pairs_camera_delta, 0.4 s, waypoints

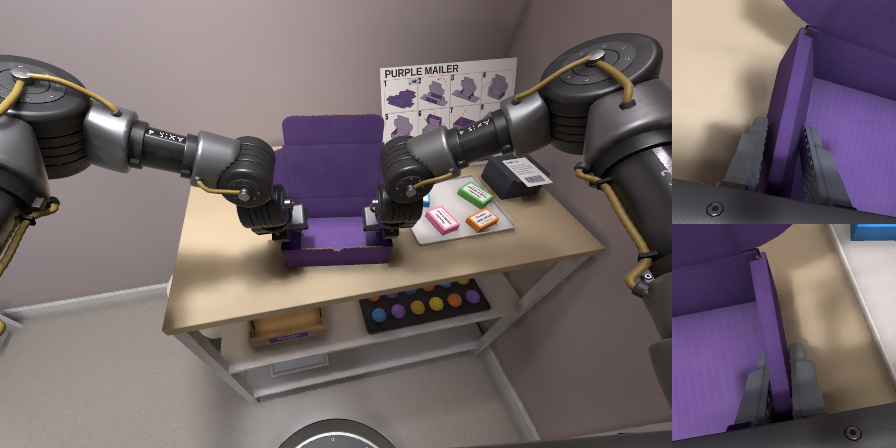R 116 6 719, 2 22 98, 100 -9 0, 11. L -111 10 695, 6 20 98, 99 -12 -4, 27. Base. Head -4 49. Camera 1409, 0 -66 -75

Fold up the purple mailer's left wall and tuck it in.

R: position x=-2 y=+4 z=+9 rotation rx=+0.7 ry=+0.8 rz=-0.5 grip=-2 | L: position x=-6 y=+2 z=+4 rotation rx=-1.0 ry=-6.9 rz=+6.7 grip=-13 | base forward=+0 left=+0 turn_left=-0.1
